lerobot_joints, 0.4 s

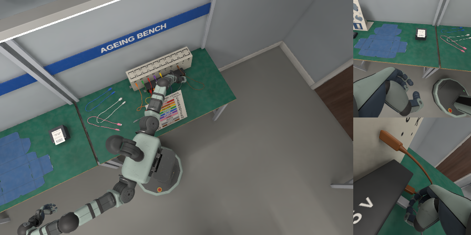R joints 128 87 -44 59 13 -8 56, 22 -780 833, 22 -9 -97, -79 -60 -13, 0, tips 13 31 91, 17 43 92, 6 38 53, -8 36 47. L joints 141 38 -24 67 -42 -74 4, 446 425 1146, -58 -42 -70, -81 18 56, 9, tips 14 -24 90, 14 -55 92, 5 -36 62, -9 -34 55. Torso joints 826. Base. Camera -172 76 2523, 7 -29 -95, -95 -31 2
{"right_j1.pos": 128.1, "right_j2.pos": 86.6, "right_j3.pos": -43.6, "right_j4.pos": 58.6, "right_j5.pos": 13.4, "right_j6.pos": -7.6, "right_j7.pos": 56.4, "right_grip.pos": 0, "right_thumb_x.pos": 13.4, "right_thumb_y.pos": 31.0, "right_thumb_z.pos": 90.8, "right_index_x.pos": 16.6, "right_index_y.pos": 43.5, "right_index_z.pos": 92.1, "right_middle_x.pos": 5.7, "right_middle_y.pos": 38.1, "right_middle_z.pos": 52.9, "right_ring_x.pos": -8.2, "right_ring_y.pos": 36.4, "right_ring_z.pos": 46.6, "left_j1.pos": 140.6, "left_j2.pos": 37.8, "left_j3.pos": -24.0, "left_j4.pos": 67.1, "left_j5.pos": -41.5, "left_j6.pos": -74.2, "left_j7.pos": 4.1, "left_grip.pos": 12, "left_thumb_x.pos": 14.5, "left_thumb_y.pos": -23.8, "left_thumb_z.pos": 90.4, "left_index_x.pos": 14.4, "left_index_y.pos": -55.5, "left_index_z.pos": 91.6, "left_middle_x.pos": 5.0, "left_middle_y.pos": -36.2, "left_middle_z.pos": 61.9, "left_ring_x.pos": -8.6, "left_ring_y.pos": -33.9, "left_ring_z.pos": 55.3, "t1.pos": 826.0, "forward.pos": 0.0, "left.pos": 0.0, "turn_left.pos": 0.0}

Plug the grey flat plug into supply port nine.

{"right_j1.pos": 127.5, "right_j2.pos": 86.3, "right_j3.pos": -44.9, "right_j4.pos": 59.5, "right_j5.pos": 11.8, "right_j6.pos": -7.3, "right_j7.pos": 57.6, "right_grip.pos": 0, "right_thumb_x.pos": 16.0, "right_thumb_y.pos": 40.8, "right_thumb_z.pos": 86.0, "right_index_x.pos": 17.6, "right_index_y.pos": 34.2, "right_index_z.pos": 86.1, "right_middle_x.pos": 5.7, "right_middle_y.pos": 38.2, "right_middle_z.pos": 53.1, "right_ring_x.pos": -8.3, "right_ring_y.pos": 36.5, "right_ring_z.pos": 46.5, "left_j1.pos": 140.8, "left_j2.pos": 37.8, "left_j3.pos": -24.4, "left_j4.pos": 67.4, "left_j5.pos": -41.7, "left_j6.pos": -74.1, "left_j7.pos": 4.1, "left_grip.pos": 12, "left_thumb_x.pos": 14.5, "left_thumb_y.pos": -23.9, "left_thumb_z.pos": 90.4, "left_index_x.pos": 14.3, "left_index_y.pos": -55.1, "left_index_z.pos": 91.5, "left_middle_x.pos": 4.9, "left_middle_y.pos": -36.3, "left_middle_z.pos": 62.1, "left_ring_x.pos": -8.6, "left_ring_y.pos": -33.9, "left_ring_z.pos": 55.4, "t1.pos": 826.0, "forward.pos": 0.1, "left.pos": -0.1, "turn_left.pos": 0.0}
